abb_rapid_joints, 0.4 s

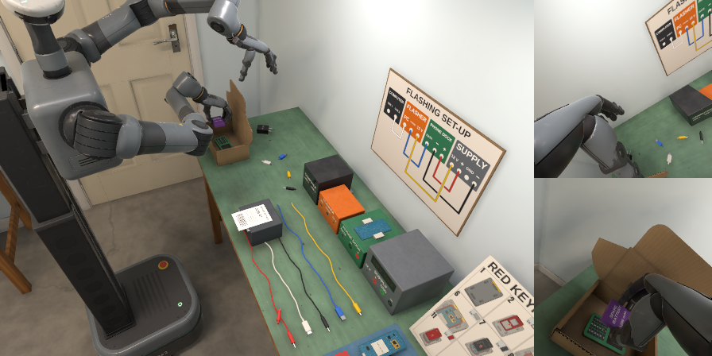R joints 63 1 -77 76 23 -88 96, 537 183 129, 1 -1 -100, 99 -13 1, 36, tips 17 19 123, 26 72 125, 6 72 125, -15 72 121. L joints 98 42 -69 79 -109 82 -121, 613 -33 410, 0 0 -100, -100 0 0, 96, tips 17 13 122, 29 -106 123, 6 -107 125, -18 -107 121. Torso joints 722. Base. Camera 83 -1023 990, 36 63 -68, 87 -50 0
T_ROB_R: MoveAbsJ [62.6,1.3,-77.2,76.5,22.6,-88.5,95.8], vmax, fine, tool0;
T_ROB_R: g_MoveTo 36.5;
T_ROB_R: Set_thumb [16.9,18.9,123.5];
T_ROB_R: Set_index [25.8,71.8,124.7];
T_ROB_R: Set_middle [5.6,71.9,124.6];
T_ROB_R: Set_ring [-14.8,71.8,120.7];
T_ROB_L: MoveAbsJ [98.5,41.6,-68.6,79.4,-109.0,82.0,-120.6], vmax, fine, tool0;
T_ROB_L: g_MoveTo 96.0;
T_ROB_L: Set_thumb [16.8,12.6,122.0];
T_ROB_L: Set_index [29.1,-106.0,123.5];
T_ROB_L: Set_middle [5.6,-106.9,124.6];
T_ROB_L: Set_ring [-18.0,-107.0,121.0];
Set_torso [722.0];
Set_base [0.0,0.0,0.0];

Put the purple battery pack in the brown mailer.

T_ROB_R: MoveAbsJ [61.7,0.6,-78.2,73.1,21.9,-85.4,95.8], vmax, fine, tool0;
T_ROB_R: g_MoveTo 21.3;
T_ROB_R: Set_thumb [18.8,41.5,118.5];
T_ROB_R: Set_index [24.8,58.3,121.6];
T_ROB_R: Set_middle [5.6,64.4,122.5];
T_ROB_R: Set_ring [-14.8,69.3,120.4];
T_ROB_L: MoveAbsJ [98.5,41.5,-68.6,79.3,-109.0,82.0,-120.7], vmax, fine, tool0;
